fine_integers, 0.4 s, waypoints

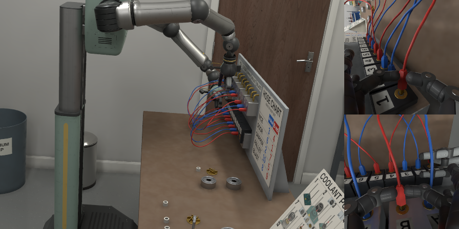R 629 19 214, 6 12 -99, -2 99 12, 8, tips 0 -15 127, 23 78 145, 0 10 130, -23 77 145. L 626 120 82, 6 -87 -48, 0 48 -88, 7, tips 0 15 128, 23 -80 145, 0 -9 130, -23 -78 145. Base. Camera 244 -2036 818, 6 94 -34, 100 -3 9
62904,1910,21396,-229,30784,1844,756,0,-1503,12671,2303,7764,14496,0,1023,13011,-2303,7744,14528,62566,11959,8244,-529,26575,-15728,699,0,1524,12777,2303,-8005,14471,0,-945,13012,-2303,-7806,14494,0,0,0

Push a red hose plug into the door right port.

63710,2085,21396,-217,30754,1829,0,0,-73,11854,2303,7840,14505,0,-1435,10990,-2303,7714,14541,63372,12133,8444,-556,26570,-15713,0,0,30,11785,2303,-8096,14404,0,1364,11215,-2303,-7778,14506,-2,48,1
